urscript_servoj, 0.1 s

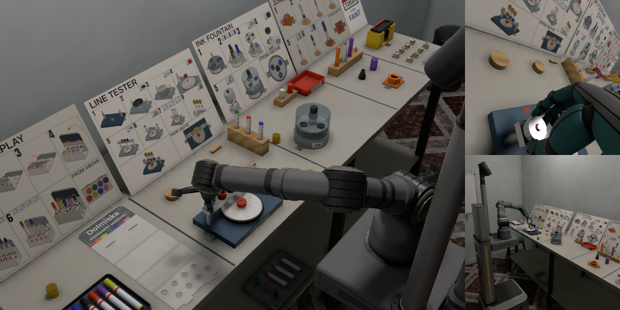R joints -82 55 -65 85 13 61 80, 489 218 932, 0 0 -100, 58 -81 0, 24, tips 7 21 104, 22 57 105, 5 58 106. Torso joints 531. Base. Camera -228 975 1920, 50 -60 -62, -77 -64 -1
servoj([-1.4238, 0.9593, -1.1385, 1.4863, 0.2208, 1.0704, 1.4043])
rq_move(178)
set_thumb([0.007, 0.021, 0.104])
set_index([0.022, 0.057, 0.105])
set_middle([0.005, 0.058, 0.106])
set_torso([0.531])
set_base([0.000, 0.000, 0.0000])

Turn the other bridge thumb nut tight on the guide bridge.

rq_move(162)
set_thumb([0.008, 0.018, 0.104])
set_index([0.021, 0.060, 0.105])
set_middle([0.005, 0.061, 0.106])
